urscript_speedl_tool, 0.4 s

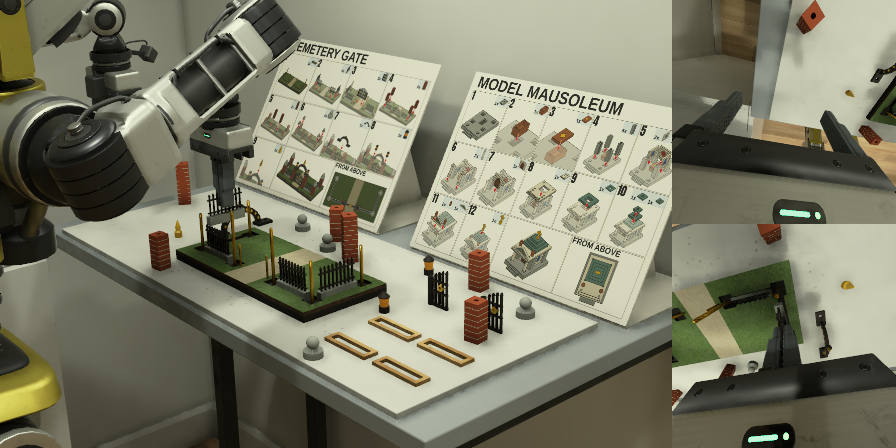R -192 520 1612, 0 100 0, -63 0 78, 2. L -390 467 1803, 0 100 0, 63 0 -78, 110. Base. Camera 618, -1 33 94, 100 3 0

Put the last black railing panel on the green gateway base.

speedl(in_tool([0.000, 0.002, 0.056, 0.01, -0.01, 0.01]), a=5) # right
rq_move(255) # right
speedl(in_tool([0.000, 0.000, 0.000, 0.00, 0.00, 0.00]), a=5) # left
rq_move(0) # left
set_base([0.000, 0.000, 0.000])
